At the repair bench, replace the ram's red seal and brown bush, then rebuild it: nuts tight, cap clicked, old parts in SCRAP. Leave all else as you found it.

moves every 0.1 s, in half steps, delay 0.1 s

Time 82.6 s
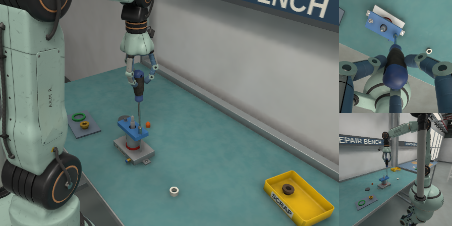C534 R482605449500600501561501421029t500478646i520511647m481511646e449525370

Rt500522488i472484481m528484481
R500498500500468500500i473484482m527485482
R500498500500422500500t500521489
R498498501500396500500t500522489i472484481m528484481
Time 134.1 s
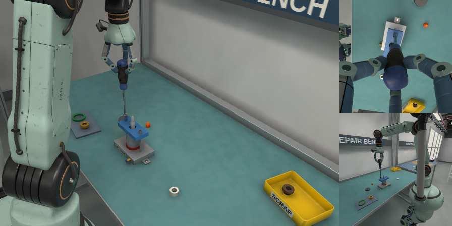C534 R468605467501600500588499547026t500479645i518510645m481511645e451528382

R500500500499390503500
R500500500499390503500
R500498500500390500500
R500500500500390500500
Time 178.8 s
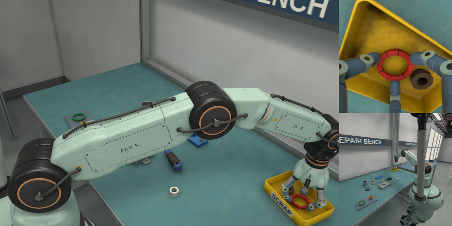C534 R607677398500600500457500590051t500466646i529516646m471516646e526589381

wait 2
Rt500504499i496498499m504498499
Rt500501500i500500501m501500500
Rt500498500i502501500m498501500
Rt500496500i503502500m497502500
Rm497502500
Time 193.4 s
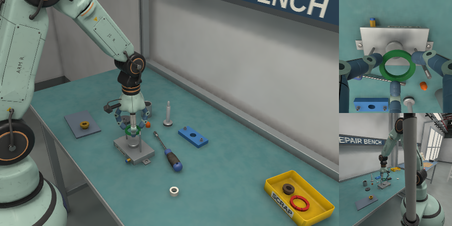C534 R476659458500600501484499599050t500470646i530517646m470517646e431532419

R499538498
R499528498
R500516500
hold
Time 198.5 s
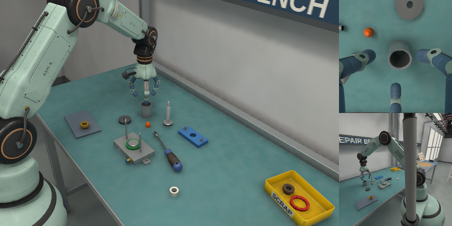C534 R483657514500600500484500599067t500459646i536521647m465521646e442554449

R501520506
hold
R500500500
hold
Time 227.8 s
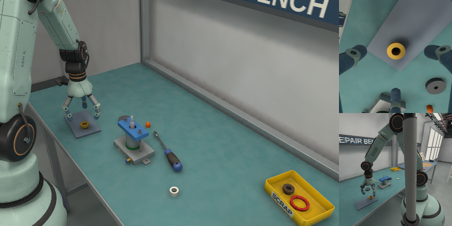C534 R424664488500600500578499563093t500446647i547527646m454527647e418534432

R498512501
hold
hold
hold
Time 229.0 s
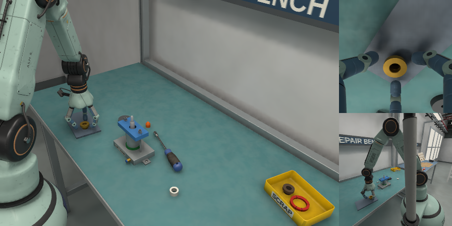C534 R424676489500600501578499563048t500467645i527516645m473516645e419540442

Rt500497502i503501502m497501502
Rt500504500i493496499m506496499
Rt500501502i500500503m500500503
Rt500510501i493496502m507496502
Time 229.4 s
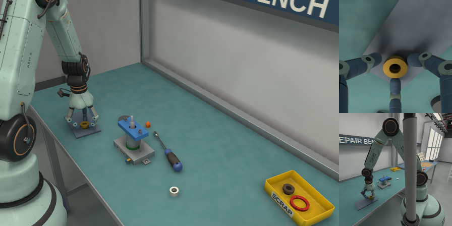C534 R424676489500600501578499563043t500469646i525514645m476514645e419540442

Rt500502501i502501501m498501501
Rt500504499i494497498m506497498
Rt500508497i489494495m512494495
Rt500513495i484491493m517490493
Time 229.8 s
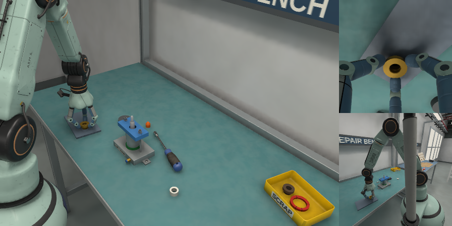C534 R424676489500600501578499563033t500475646i521512646m479512646e419540442

R500498500m515492493
R500486500
R502470499
R512452492
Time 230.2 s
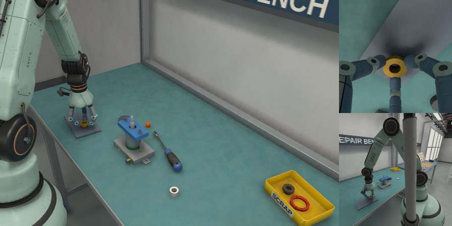C534 R424674489500600501578499563030t500476646i520511645m481511646e419539441

R526440485i485491493m515491492
R543434474t500513494i484490492m517491491
R558434465
R568440457
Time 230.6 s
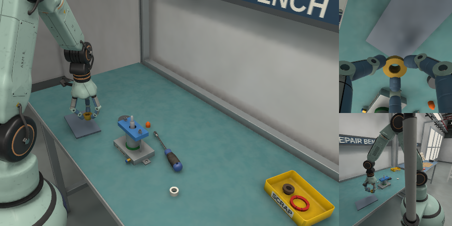C534 R431661485500600501578499563030t500476646i519511645m481511646e419533430

R575446454
R577450453
R578450455
R576452456
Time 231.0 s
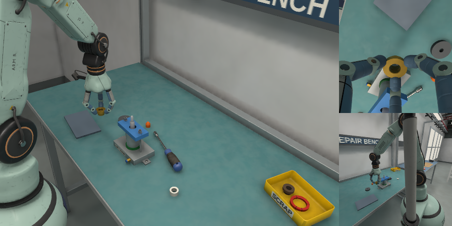C534 R445650476500600502578499563030t500476646i520511645m481511646e419529416

R574454457497500499500
R569458459
R563462465
R556468468
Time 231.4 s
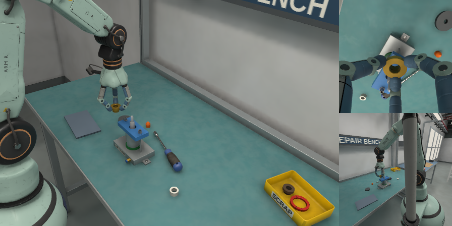C534 R462639466500600501578500563030t500476646i520511645m481511646e418527409

R550474471
R545484473
R539494479
R526508485
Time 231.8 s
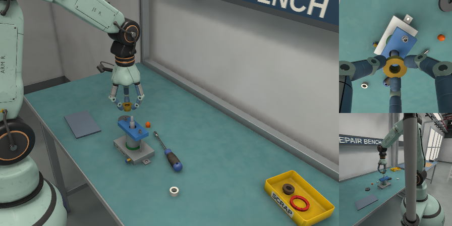C534 R473635459500600501578500563030t500476646i520511645m481511646e418527408

R514518493
R505514497
hold
hold
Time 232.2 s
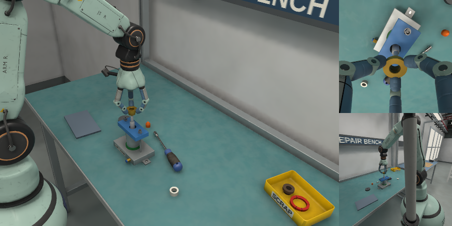C534 R476637458500600500578500563030t500476646i520511645m481511646e421528409

R498506501
R499514503502500499500t500512495m516490491
R499522503
R500526500
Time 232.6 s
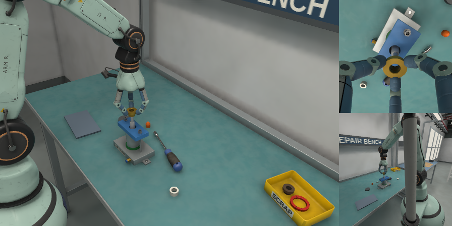C534 R475639458501600501578499563030t500476646i520511645m481511646e421528410

R500526500
R500522500
R500520500
R500518500
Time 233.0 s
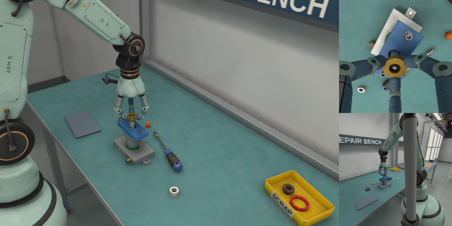C534 R475644458501600501578499563030t500476646i520511645m481510646e423529412

R499516498
R501516497
R502516499
R502514499
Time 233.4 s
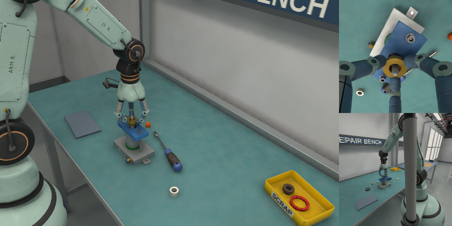C534 R476648458501600501578499563030t500476646i520511645m481510646e425529413

R502510499
R502508499
R499508498
R499508498
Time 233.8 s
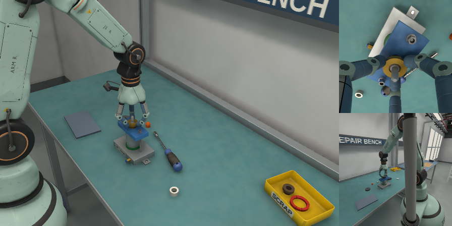C534 R476651458501600501578499563030t500476646i520511645m481510646e427530415

R500504500
hold
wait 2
R500502500
R500506500498500501500
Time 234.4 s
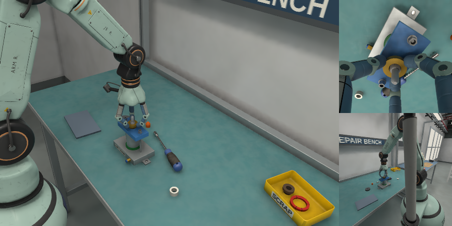C534 R476652458501600501578499563030t500476646i520511645m481510646e427530415

R500508500
R501506502499500503500
hold
hold
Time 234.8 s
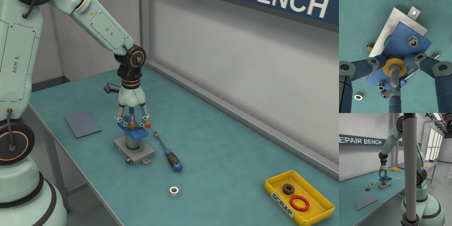C534 R476653458500600500578500563030t500476646i520511645m481510646e428531416

hold
Rt500506498i492495497m508495497
Rt500499500i499500500m501500500
Rt500498500i502501500m498501500
Rt500496500i503502500m497502500
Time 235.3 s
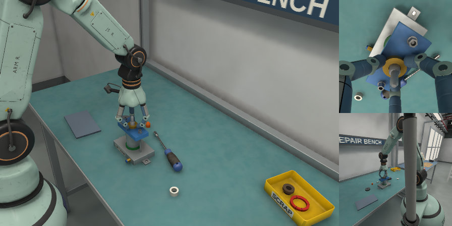C534 R476653458499600500578500563031t500475646i520511646m480510646e428531416

Rt500490500i509506500m490506500
Rt500487500i512508500m485509500
Rt500491500m484510500
Ri507504501m487508500
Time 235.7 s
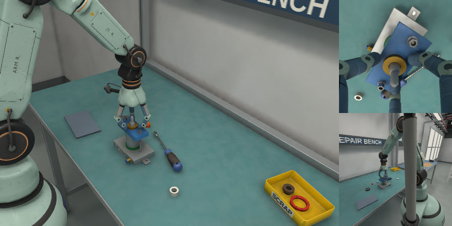C534 R476653458499600500578500563045t500467646i526514646m475514646e428531416

Ri503501501m491506500
Rm495504500
Rm502500500
Rm506497501
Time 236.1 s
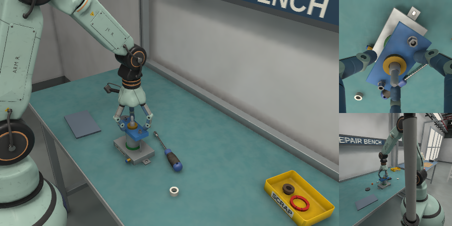C534 R476653458499600500578500563067t500461646i533519646m460524646e428531416

Ri501501500m506496501
hold
R500490500m504497500
R500470500
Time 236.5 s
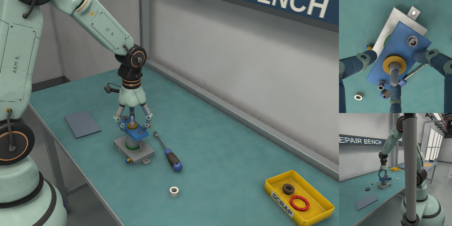C534 R476653458500600500578500563064t500461646i534520646m464521647e428531416

R500448500
R499432498m500499500
R506436495503506501500m499500500
R518456491506514504500
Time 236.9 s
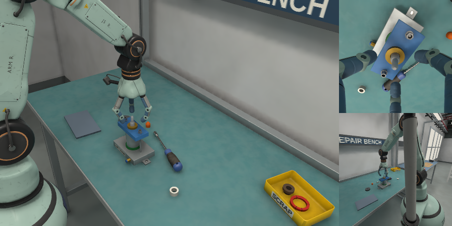C534 R476643458499600500578500563062t500461646i534520646m467519646e423529412

R531482487513528509500m500501500
R544506481521546514500
R550524475526558521500
R548530476528562524500
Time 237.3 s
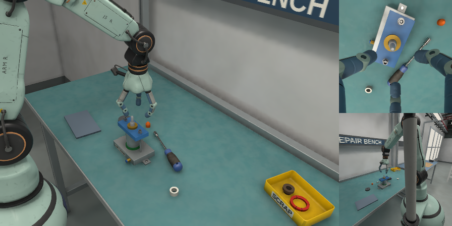C534 R482638455494599511589500546063t500461646i534520646m466520646e424528409

R543528479525560528500
R540528478522558531500
R539528481521556534500
R539528481521556539500
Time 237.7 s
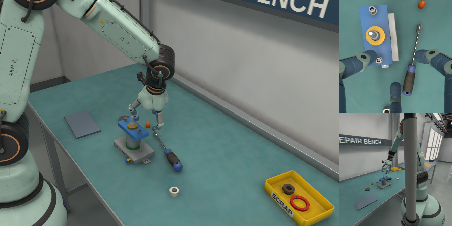C534 R491644451484593534599516503063t500461646i534520646m466520646e436532410

R539528481520554541500
R539528481518552545500
R539528481517550547500
R539530481516546550500
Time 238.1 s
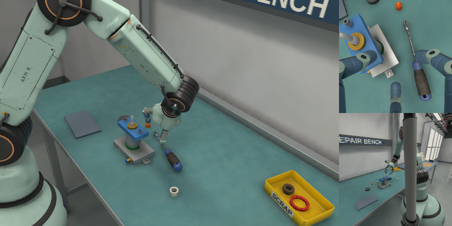C534 R500649447475579556583547470063t500461646i534520646m466520646e453540407

R543534479516542555500
R547538477514540556500
R545542478511534550500
R538544481508524538500
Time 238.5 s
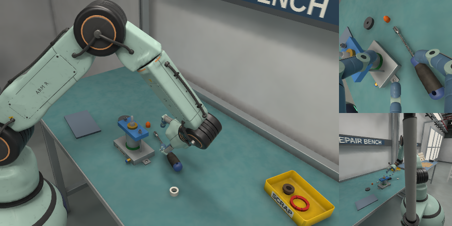C534 R509656443467560573544578456063t500461646i534520646m466520646e471554401

R527542487503514525500
R515538495502508513500
R508528498
R502514499501502502500
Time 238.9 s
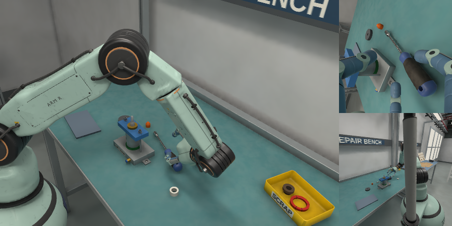C534 R515665440465550579521587455063t500461646i534520646m466520646e481567397

hold
hold
hold
R495514489
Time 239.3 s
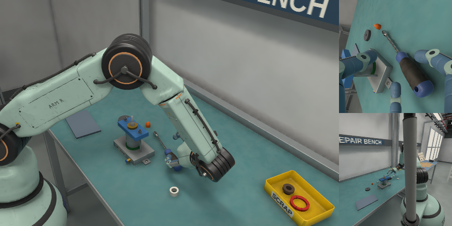C534 R515666440465549580520587455063t500461646i534520646m466520646e482569397

R488528481499502498500
R491534487
R496534496
R500532500
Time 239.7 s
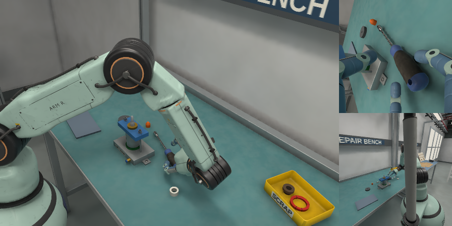C534 R514672437466550580520587455063t500461646i534520646m466520646e483571395

R500524500
R500514500
hold
hold
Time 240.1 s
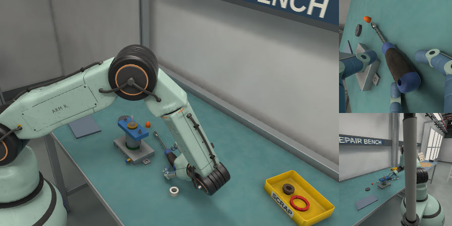C534 R514676437466550580520587454063t500461646i534520646m466520646e486574395

Rt500506500i495497500m505497500
Rt500512500i490494500m510494500
Rt500512500i490494500m510494500
Rt500507500m506496500
Rt500503499i495497499m505497499
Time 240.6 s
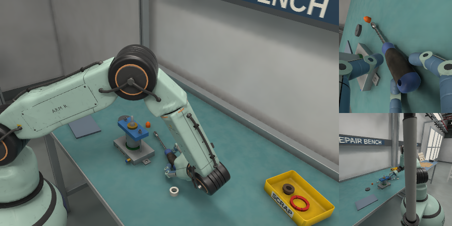C534 R514676437466550580520587454041t500473646i525515647m475515647e485574395

Rt500507498i491495497m509495497
Rt500509497i489494495m511493495
Rt500507498i490494496m510494496
hold
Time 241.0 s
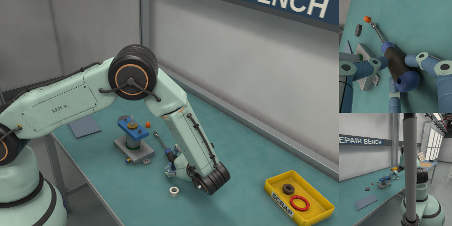C534 R514676437466550580520587454029t500481644i522511645m478510645e485574395

Ri490497497m510498497
hold
R500502500
hold
R500502500
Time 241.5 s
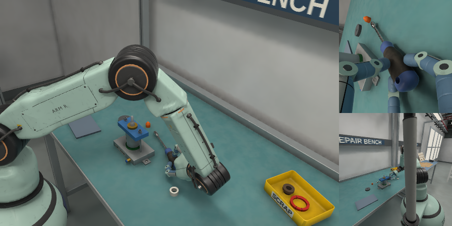C534 R514677437466550580520587454028t500482644i522509645m479509645e486574395

R500502500
R500504500i491498497m509498497
hold
R500502500
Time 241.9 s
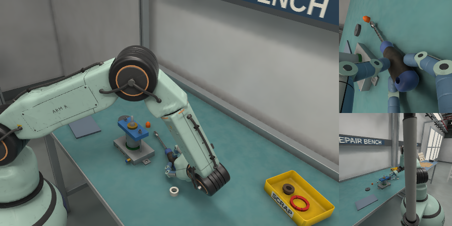C534 R514677437466550580520587454028t500482644i522509645m479509645e486575395

R500502500m509499497
R500504500
hold
hold
